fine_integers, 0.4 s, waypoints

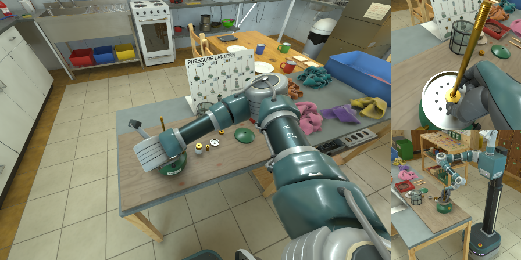R 504 -52 121, 38 19 -90, 44 -90 -1, 11, tips 15 29 124, 16 66 125, 6 45 63, -10 42 56, -22 42 51. Base. Head -20 48. Camera 128 -30 623, 63 -23 -74, -34 -94 0
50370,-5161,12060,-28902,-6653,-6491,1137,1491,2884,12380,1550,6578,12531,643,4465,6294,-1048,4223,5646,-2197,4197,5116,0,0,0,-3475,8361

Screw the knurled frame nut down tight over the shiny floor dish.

50041,-4857,11895,-30828,6926,-6835,0,1629,3823,12163,1654,5555,12262,641,4444,6364,-1049,4323,5546,-2138,4122,5134,-2,-1,2,-3472,8356
